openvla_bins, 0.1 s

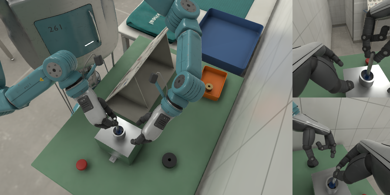R -98 69 676, 44 37 82, 24 83 -50, 0, tips 15 37 124, 16 56 125, 7 45 62. L -30 108 693, -53 29 80, 27 -83 48, 29, tips 15 -17 124, 15 -78 126, 6 -43 71. Base. Camera 840, -1 -52 -85

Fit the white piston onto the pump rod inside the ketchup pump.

128 129 130 128 128 128 0 128 126 129 128 131 129 128 128 128 139 131 125 126 131 114 78 128 128 128 128 128 128 128 128 128 128 128 128
